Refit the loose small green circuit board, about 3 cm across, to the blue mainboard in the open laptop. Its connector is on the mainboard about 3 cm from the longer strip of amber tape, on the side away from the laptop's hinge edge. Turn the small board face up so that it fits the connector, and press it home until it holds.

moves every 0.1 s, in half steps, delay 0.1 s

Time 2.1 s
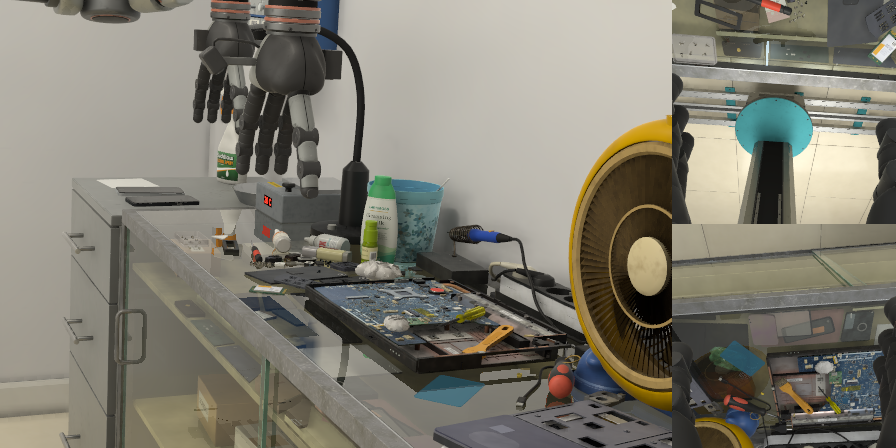C511 R490542554500600500462500592126t500425645i523574647m500574647r477574647e424461503 L463542679500600500538500408126t500576645i523426647m500426647r477426647e406498739

hold
Li500498499r500498499
Li500490495r500490495
Li500486493r500486493
Li500480489r500480489
Li500484491r500484491
Li500487491r500487491
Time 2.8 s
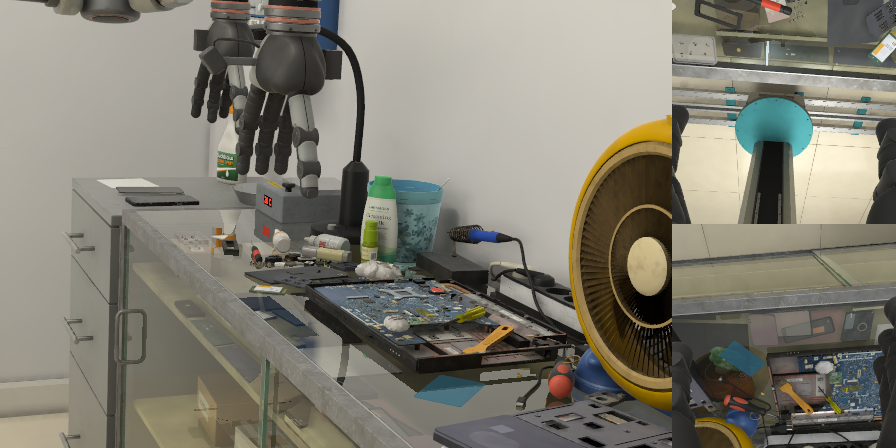C511 R490542554500600500462500592126t500425645i523574647m500574647r477574647e424461503 L463542679500600500538500408126t500576645i523409638m500426647r477409638e406498739

Li500491492r500491492
hold
hold
B500497497
Li500499500r500499500 B500488490
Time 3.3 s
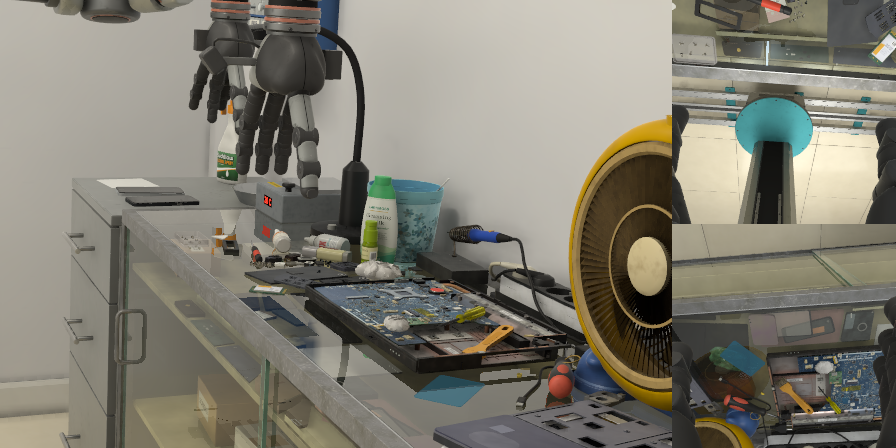C511 R490542554500600500462500592126t500425645i523574647m500574647r477574647e424461503 L463542679500600500538500408126t500576645i523398629m500426647r477398629e406498739

B500476480
B501464471
B502454463
B502446457
B505441452
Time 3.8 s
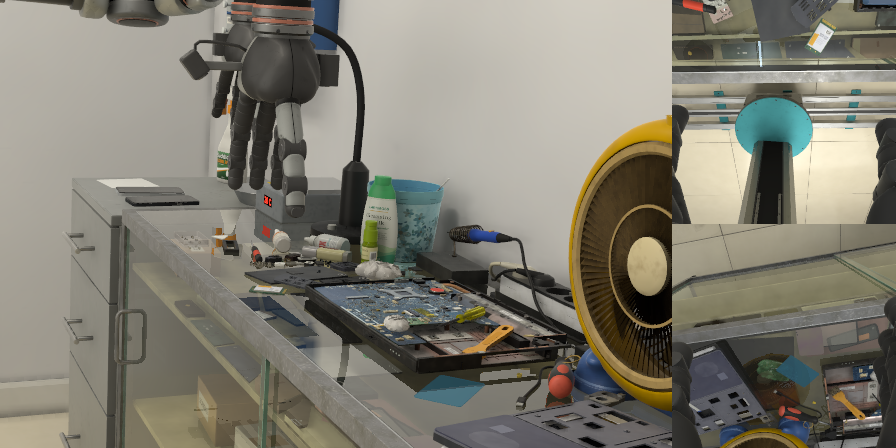C511 R488542515500600500473500596126t500425645i523574647m500574647r477574647e416461473 L476543643500600500527500404126t500576645i523397629m500426647r477397629e427498709

B508439450
B510439450
B512441451
B513446455
B514453460
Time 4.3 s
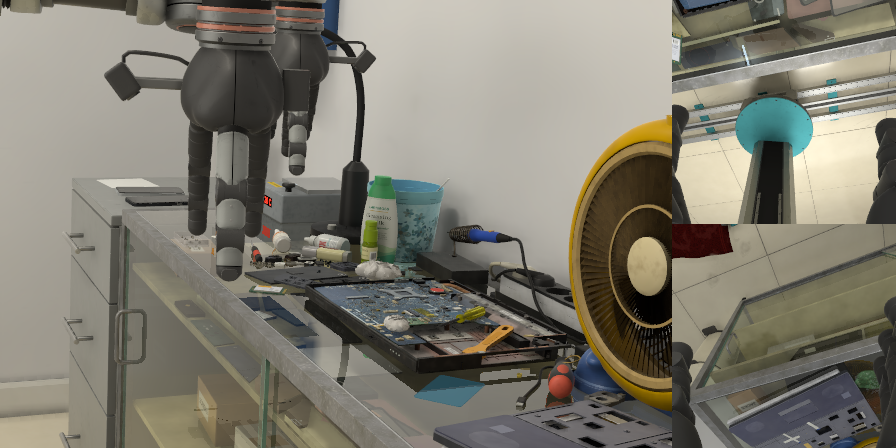C511 R481542462500600500490500600126t500425645i523574647m500574647r477574647e405461437 L492543590500600500510500400126t500576645i523397629m500426647r477397629e452498668

B512462467
B509473476
B506484486
hold
hold
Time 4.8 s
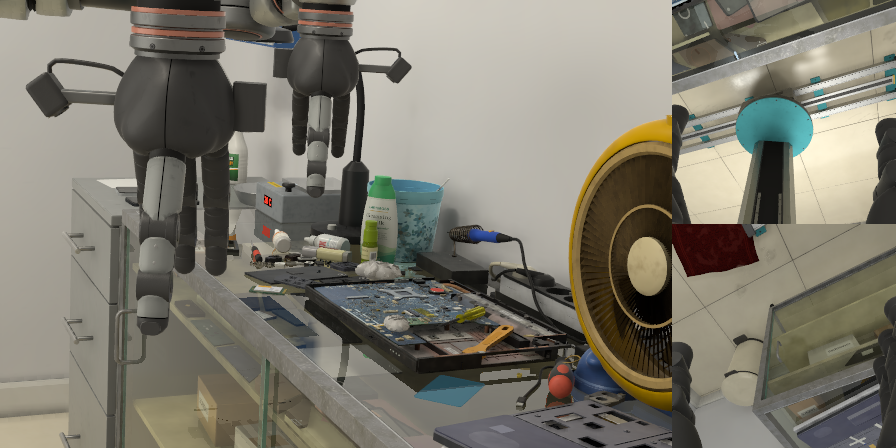C511 R476543434500600501500499600126t500425645i523574647m500574647r477574647e395461413 L498542560500600500500500400126t500576645i523397629m500426647r477397629e469498637

hold
hold
hold
hold
hold
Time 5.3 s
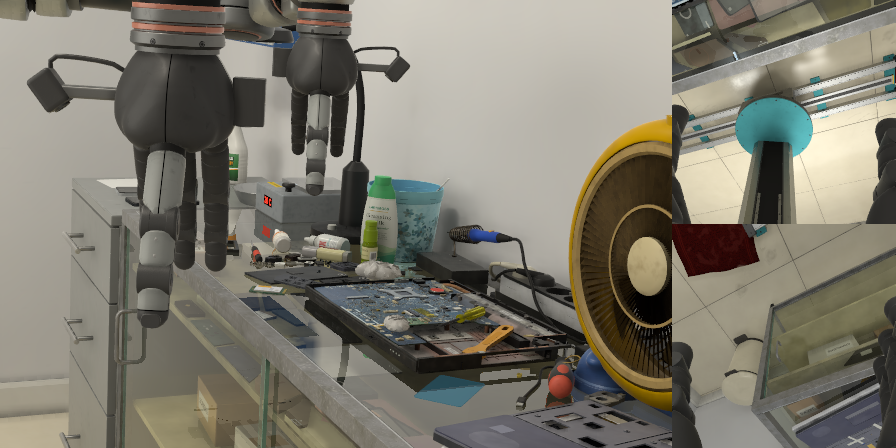C511 R476542435500600500500500600126t500425645i523574647m500574647r477574647e395461414 L498542562500600500500500400126t500576645i523397629m500426647r477397629e469498638

hold
hold
hold
L516512516500494500500t500497500m500504500
L532524536500488500500t500491500m500509500
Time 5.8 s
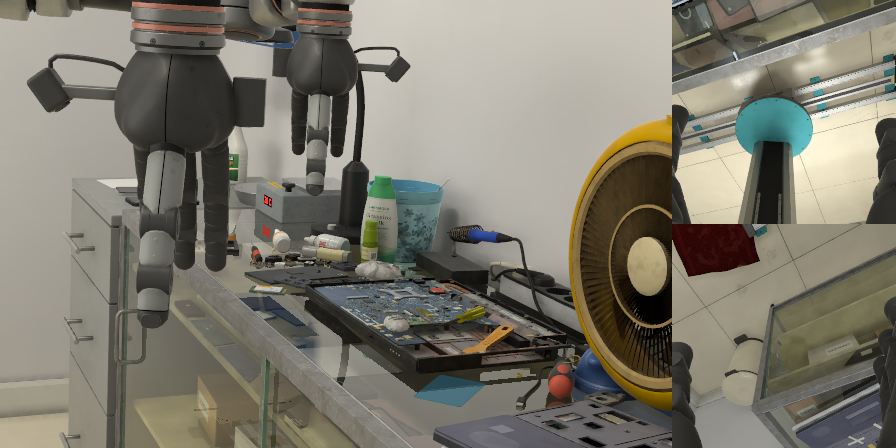C511 R476542435500600500500500600126t500425645i523574647m500574647r477574647e396461414 L499543562500600500501500400126t500576645i523397629m500426647r477397629e469498638

L548534551500486500500t500488500m500512500
L556542560502486499500t500489500m500511500
L557548562503486500500t500491500m500511500
L556550560500486500500t500493500m500511500
L554554559502486499500t500494500m500511500
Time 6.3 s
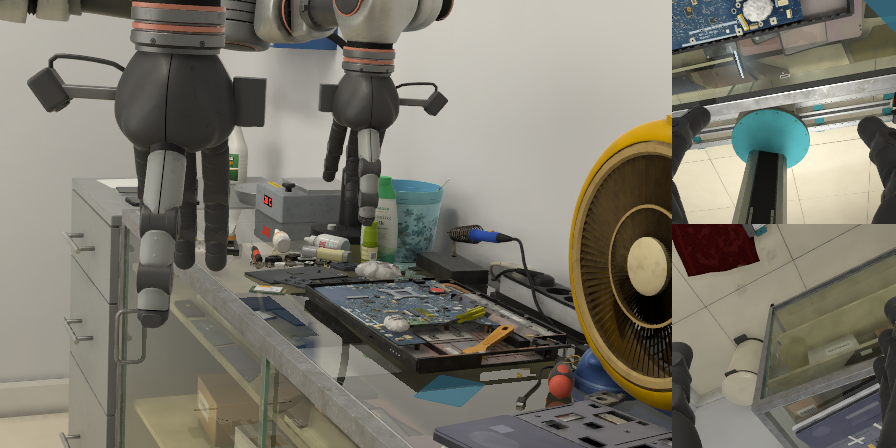C511 R476542435500600500500500600126t500425645i523574647m500574647r477574647e395461414 L514555579499600500516501401099t500561646i523397629m500444647r477397629e467503647

L553558557502486499500t500494499m500511500
L551562554502486499500t500493499m500511496
L545568551502486499500t500492499m500511491
L540574542502486499500t500492499m500512486
L534578534502486499500t500491498m500512487
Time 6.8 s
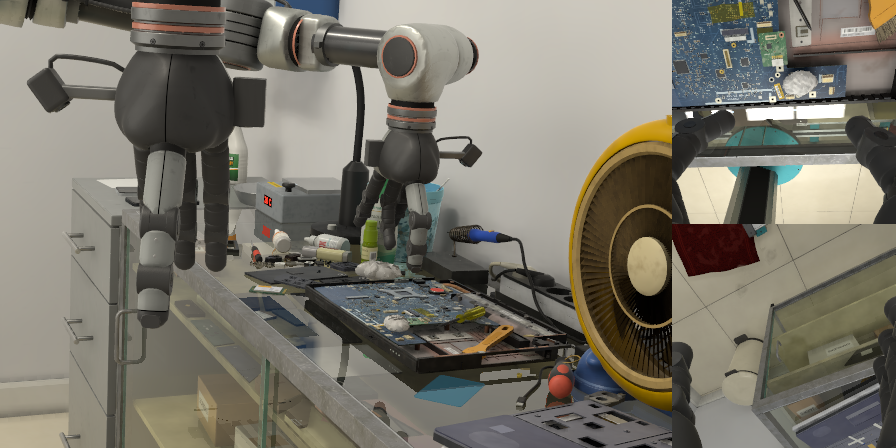C511 R476542436500600500500500600126t500425645i523574647m500574647r477574647e395461414 L527571592499600502528502404074t500552645i523397629m500461641r477397629e466509648

L522568523502486499500t500491496m500511492
L510552512502486499500t500491492m500509496
L505534503502486499500t500490489m500503499
L502524499502488499500t500488487m500503499
L500512500500492500500t500489491m500502500
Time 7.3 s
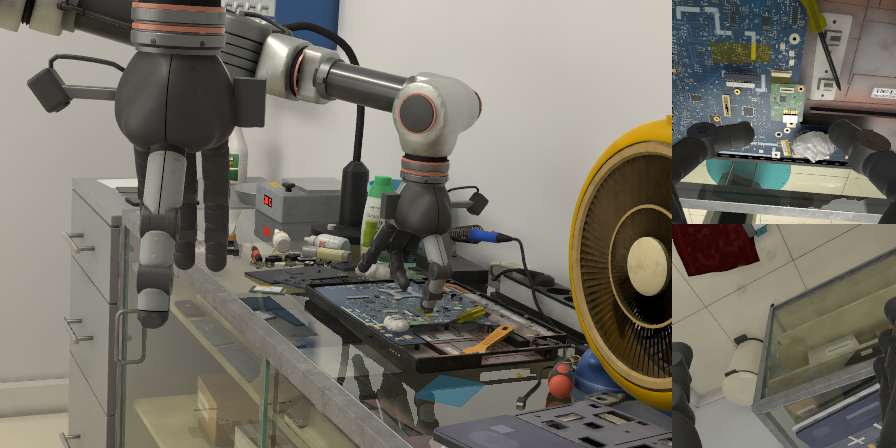C511 R476542435500600500500500600126t500425645i523574647m500574647r477574647e395461414 L531587597499600503541503409045t500536634i523397629m500474631r477397629e466516644

Lt500492495
Lt500498501m500501500
Lt500499502i500501501m500512495r500501501
L500500500t500497500i500500499m500501500r500500499
L500508500m500498501
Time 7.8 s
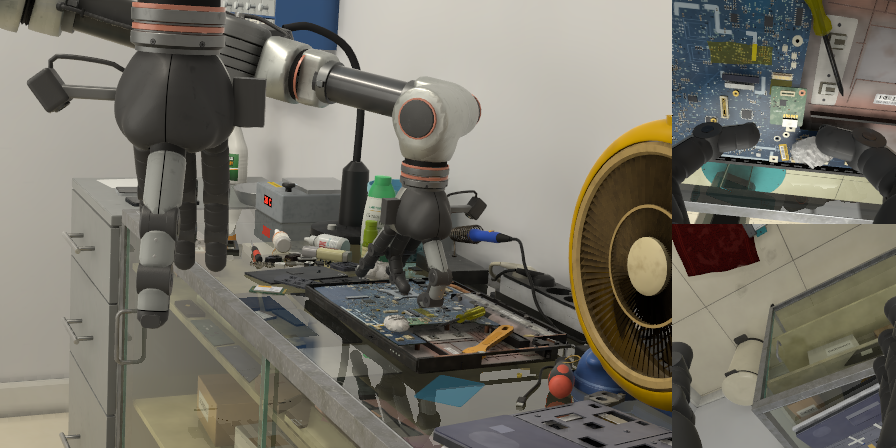C511 R476542435500600500500500600126t500425645i523574647m500574647r477574647e395461414 L531587597498600502542503409030t500529630i523398630m500481628r477398630e465516644

L500516500
L503522500500500497500i500496497m500497501r500496497
L503524500i500496496r500496496
L500518500
L500512500i500499499r500499499
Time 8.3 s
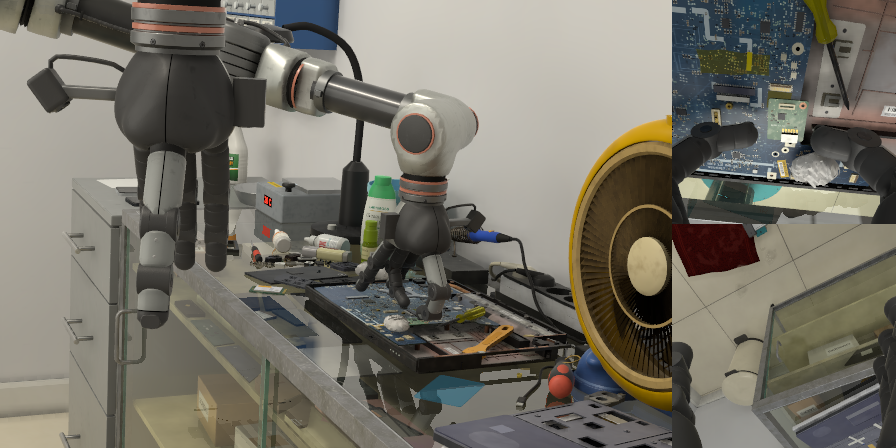C511 R476542435500600500500500600126t500425645i523574647m500574647r477574647e395461414 L531592597499600503542503409033t500526629i523398630m500476631r477398630e465518643

L500512500
L500512500
L500512500
L500510500
L500508500
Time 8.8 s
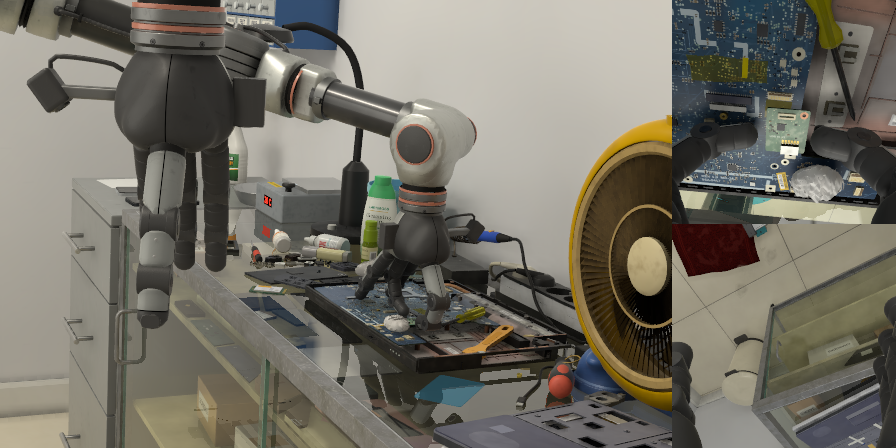C511 R476542435500600500500500600126t500425645i523574647m500574647r477574647e395461414 L531595597500600503542503409033t500526629i523397629m500476630r477397629e465520642

hold
Lm500499502
hold
Lm500499503
L500504500
L500502500t500497500m500501502
Lt500495500m500504501
hold
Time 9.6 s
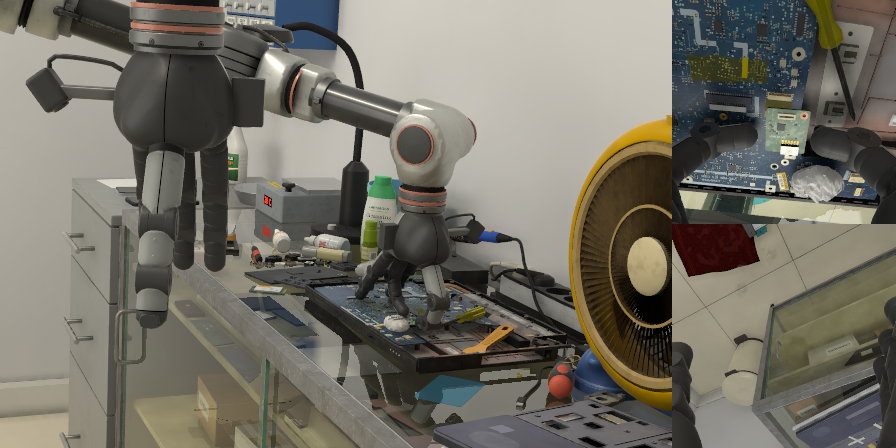C511 R475542435500600500500500600126t500425645i523574647m500574647r477574647e395461414 L531595597500600503542503409032t500526629i523397629m500476630r477397629e465520642

Lt500496500m500504501
Lt500497500m500504501
Lm500504501
Lt500497500m500504501
Lt500499500m500499501
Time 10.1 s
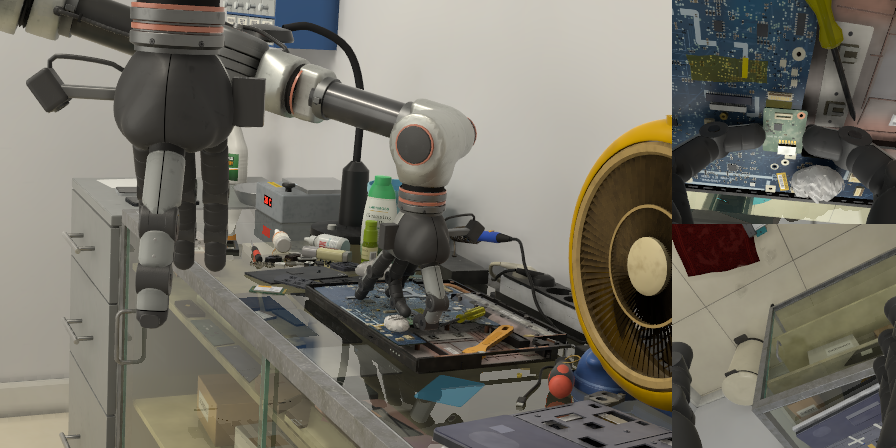C511 R475542435500600500500500600126t500425645i523574647m500574647r477574647e395461414 L531595597500600503542503409021t500520629i523397629m500481630r477397629e465520642

Lt500500499i500502502m500502500r500502502
Li500505504r500505504
Lt500499499m500503499
L500496500i500504503r500504503
L500488500i500505504m500502500r500505504
L498482504m500502500
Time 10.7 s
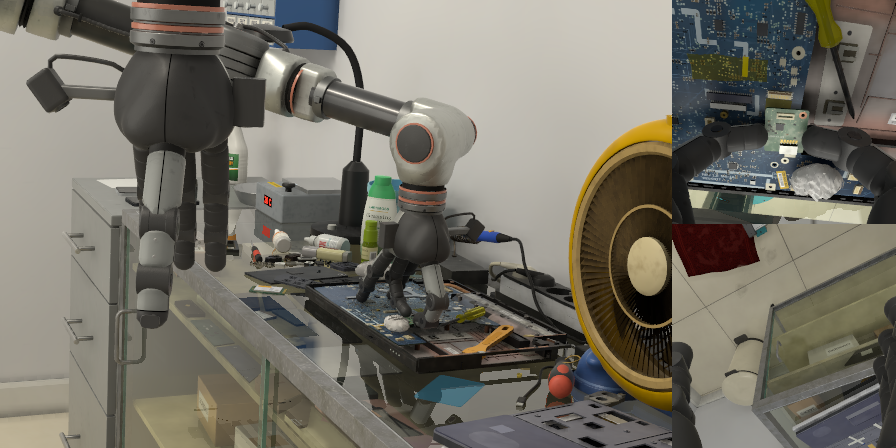C511 R476542435500600500500500600126t500425645i523574647m500574647r477574647e395461414 L531594597500600503542503409021t500521629i523402633m500482630r477402633e465520642

L495480509i500504503r500504503
L487480522500502500500
L480480532m500503499
L478486536
L480494535
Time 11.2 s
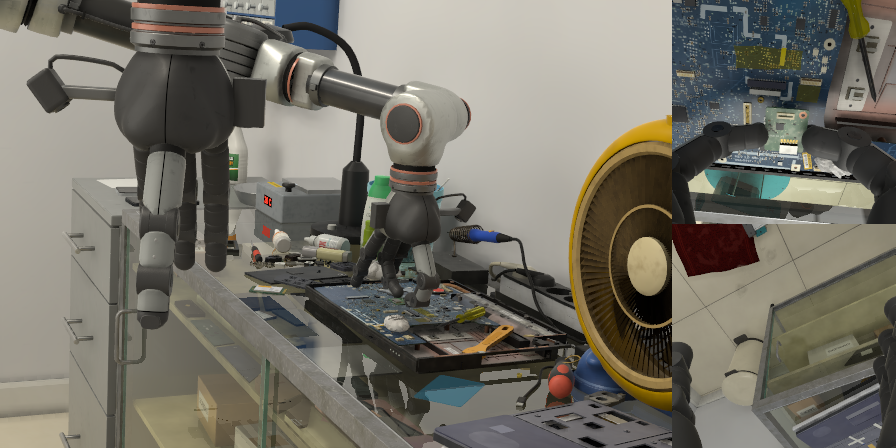C511 R476542435500600500500500600126t500425645i523574647m500574647r477574647e395461414 L528589603500600503542503409020t500521629i523407637m500482630r477407637e464518650

L483498527
L489498517501502502500
L495500509
hold
hold
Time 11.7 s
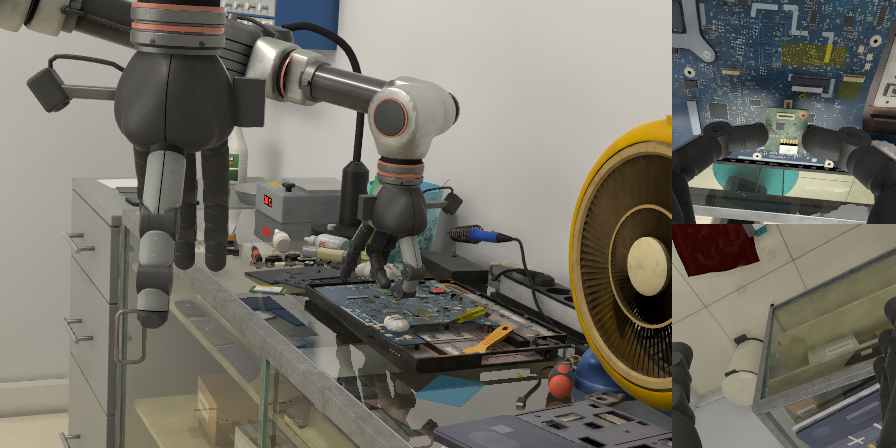C511 R476542435500600500500500600126t500425645i523574647m500574647r477574647e395461414 L525588608500600503541503409020t500521629i523407637m500483630r477407637e462517658

hold
L502512499501500502500
L502522499503500503500
L502522499
L502518499
L500514500
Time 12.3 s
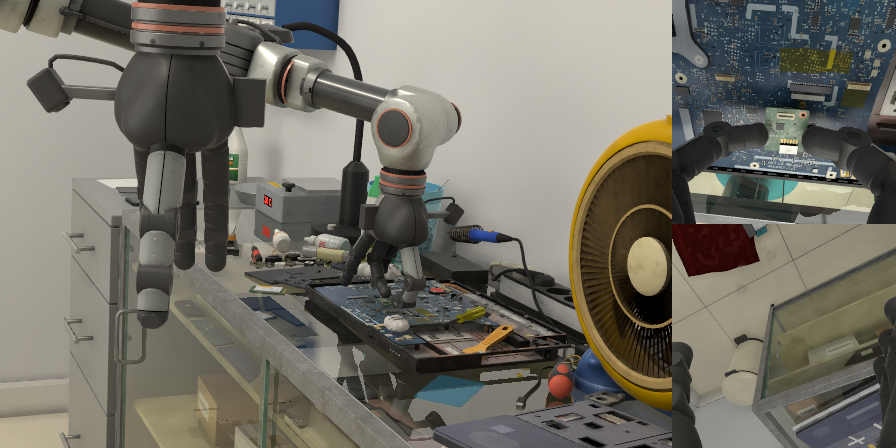C511 R476542435500600500500500600126t500425645i523574647m500574647r477574647e395461414 L525592608498600504541505409020t500521629i523407637m500483630r477407637e462519656

L500510500
L500506500
hold
hold
Lm500502499
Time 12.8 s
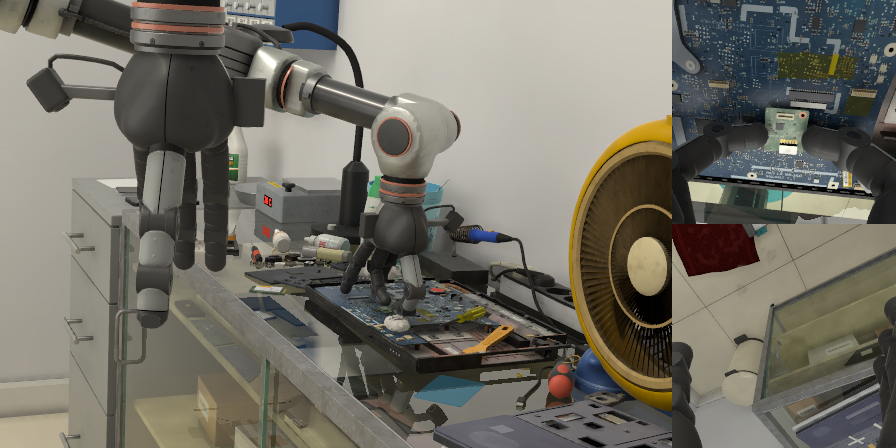C511 R476542435500600500500500600126t500425645i523574647m500574647r477574647e395461414 L525594608498600504541505409020t500520628i523407637m500482630r477407637e462520655

Lt500500501m500501500
Lt500501500m500499500
Lt500502500m500498500
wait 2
L500496500
L500490500499500498500
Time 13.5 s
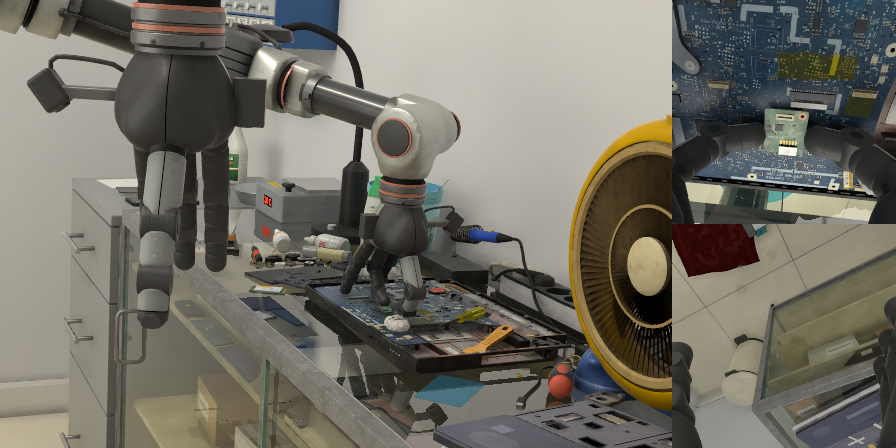C511 R476542435500600500500500600126t500425645i523574647m500574647r477574647e395461414 L525594608498600505541505409024t500522629i523407637m500481631r477407637e462520655

L498488501496500498500t500494500i500490492m500505500r500491493
hold
Lm500505500
Lt500496500m500505500
Li500499499m500505500
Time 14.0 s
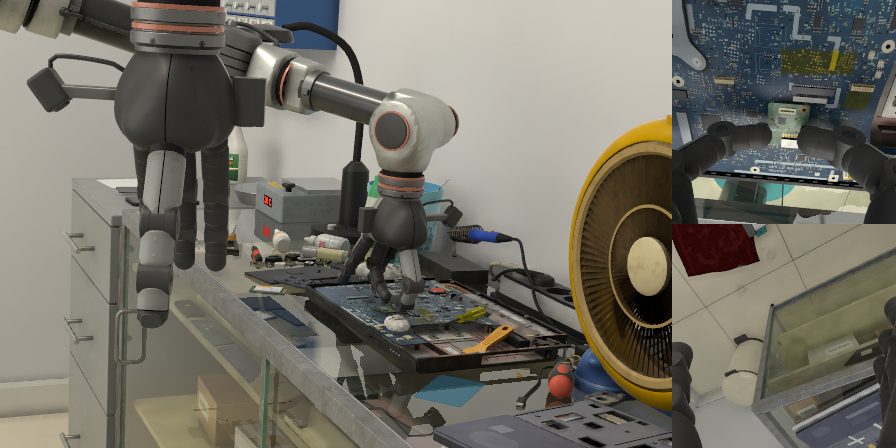C511 R476542436500600500500500600126t500425645i523574647m500574647r477574647e395461414 L525593608499600503541503409013t500517629i523398629m500486631r477398630e461519657

Lt500497500r500499499
Lt500497500m500503500
Lt500496500
Lt500499499i500502502m500503499r500501501
Lt500499500i500500501m500501500r500499500
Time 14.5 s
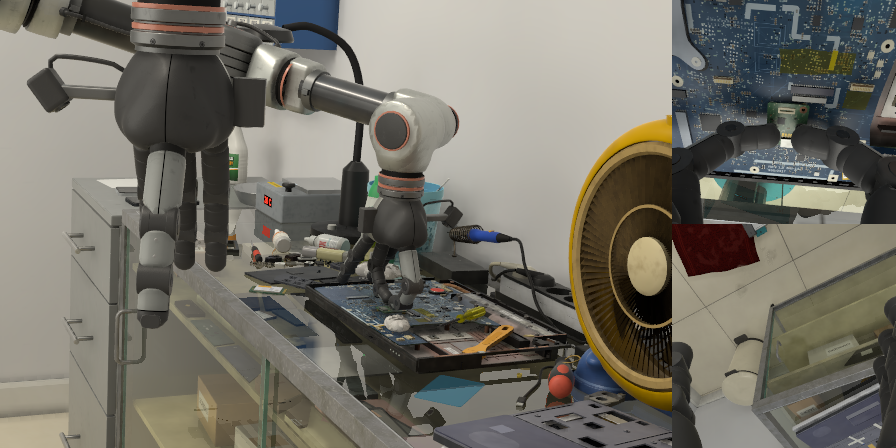C511 R476542436500600500500500600126t500425645i523574647m500574647r477574647e395461414 L525593608499600503541503409006t500513629i523397629m500490631r477398629e461519657

L502502499t500499499i500501501m500502499r500501501
L502504499t500498500i500500499m500499500r500500499
L500508500
L501508502i500497497r500498498
L501508502i500498498r500496496
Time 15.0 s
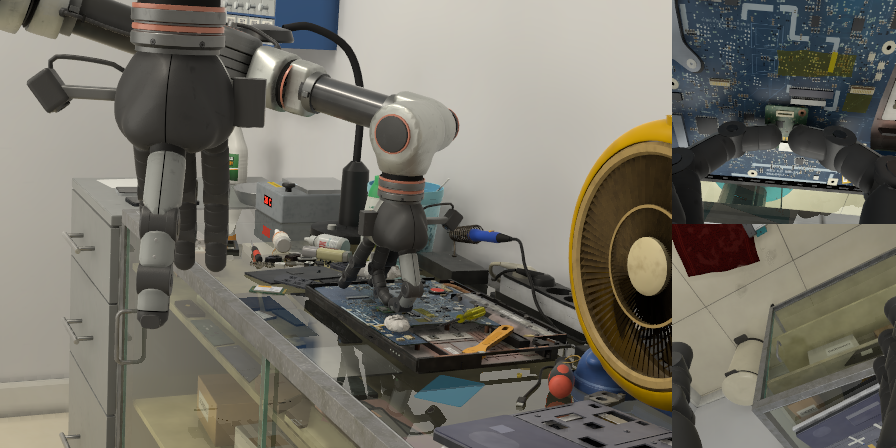C511 R476542435500600500500500600126t500425645i523574647m500574647r477574647e395461414 L525594608499600503541503409003t500512628i523401632m500491630r477401632e462520657

L500514500504498502500r500496496
L500518500507498502500m500500501
L500522503t500501502r500496496
L500526503504500502500t500501501i500496497m500501500r500497498
L500530503i500498498r500499499
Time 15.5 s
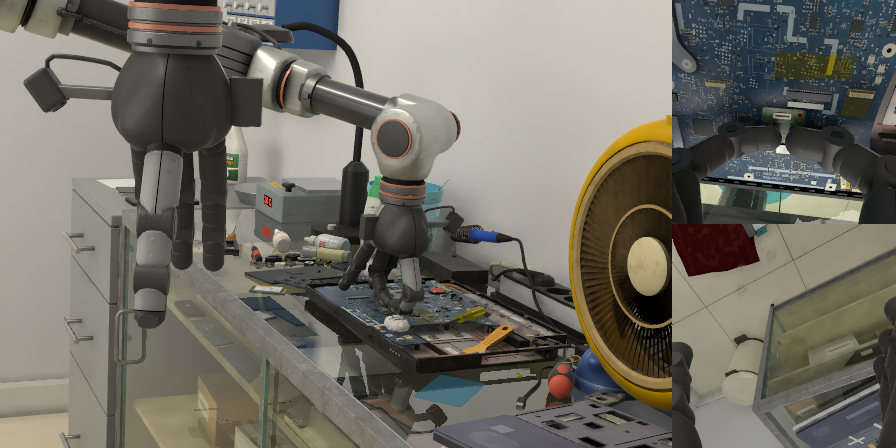C511 R475542435500600500500500600126t500425645i523574647m500574647r477574647e396461414 L525595607498600505541506409002t500510626i523402633m500491629r477401632e462520654

L500532506i500499499r500501501
Li500502501
L498528507i500504503r500504503
Li500505504r500502502
hold
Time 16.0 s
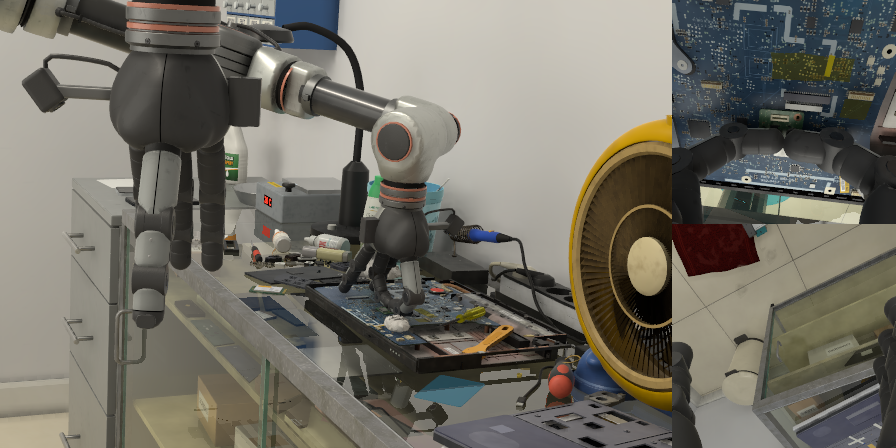C511 R475542435500600500500500600126t500425645i523574647m500574647r477574647e396461414 L525595607499600506541506409000t500509624i523404634m500492626r477403634e462520653

L500518506i500503502r500502501
L500504506r500501501
L498492504498500501500t500503504m500498503
L498488504494500500500t500506504i500496497m500494503r500497497
L498490501493500498500t500507502i500492494m500492502r500495496
